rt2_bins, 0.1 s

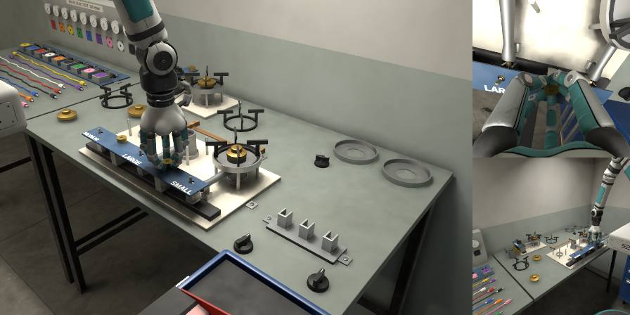R 432 -140 83, 0 0 -100, -64 -77 0, 20, tips 0 -18 147, 12 -13 145, 16 9 147, -10 15 147, -18 1 146. Base. Camera -88 -809 589, 65 56 -51, 66 -75 0

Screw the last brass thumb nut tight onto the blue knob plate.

0 128 128 128 128 129 127 222 128 128 128 128 128 128 128 128 128 128 128 128 127 128 128 128 128 128
